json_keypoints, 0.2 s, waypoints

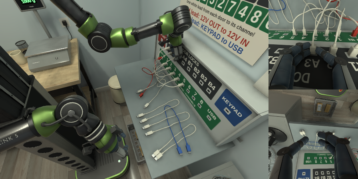R 251 -258 167, 37 8 -93, -21 98 0, 23, tips 0 -21 145, 12 19 146, -12 20 147. L 650 81 215, 21 -9 -97, 10 99 -7, 11, tips 0 14 144, 12 -15 146, -12 -13 147. Base. Camera 267 -428 657, 16 62 -76, 95 -30 -5
{"right": {"points": [206.9, -267.7, 277.8, 255.3, -279.5, 166.5, 246.4, -237.0, 166.6], "thumb": [0.0, -20.7, 145.4], "index": [11.5, 19.4, 146.0], "middle": [-11.5, 20.2, 146.7]}, "left": {"points": [625.5, 92.0, 332.2, 651.9, 96.4, 214.2, 648.9, 65.9, 216.4], "thumb": [0.0, 13.5, 144.2], "index": [11.5, -15.3, 146.3], "middle": [-11.5, -13.4, 147.3]}, "base": [0.0, 0.0, 0.000]}

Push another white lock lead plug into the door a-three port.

{"right": {"points": [207.1, -267.9, 277.6, 255.7, -279.6, 166.4, 246.8, -237.2, 166.5], "thumb": [0.0, -20.1, 145.5], "index": [11.5, 19.5, 146.0], "middle": [-11.5, 20.1, 146.8]}, "left": {"points": [601.2, 97.6, 344.5, 639.7, 97.6, 229.6, 636.6, 63.8, 233.6], "thumb": [0.0, 16.0, 144.2], "index": [11.5, -17.8, 146.3], "middle": [-11.5, -16.0, 147.3]}, "base": [0.1, 0.0, 0.000]}
